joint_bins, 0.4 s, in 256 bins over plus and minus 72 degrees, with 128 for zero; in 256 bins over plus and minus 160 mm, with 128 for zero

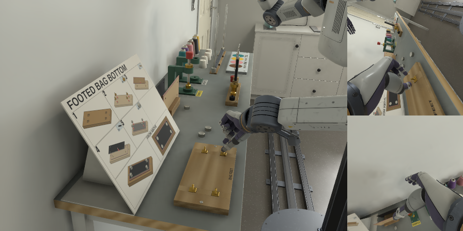R joints 39 64 4 116 -113 84 -91, 544 -362 459, 49 66 -57, 75 -65 -11, 96, tips 15 -12 123, 21 106 124, 4 106 125, -13 107 122, -28 104 102. L joints 26 71 -52 108 113 -35 -105, 465 252 55, 50 -17 -85, 15 98 -11, 11, tips 15 -29 125, 16 -66 126, 6 -43 76, -9 -41 66, -21 -39 60. Torso joints 781. Base. Camera 576 1036 515, 5 -90 -43, -100 -6 2

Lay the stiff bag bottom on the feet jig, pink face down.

128 128 128 128 128 128 128 255 128 128 128 128 128 128 128 128 128 128 128 128 128 128 128 128 128 128 128 128 128 128 255 128 154 125 134 104 125 129 84 161 128 128 128 128 128 128 128 128 128 128
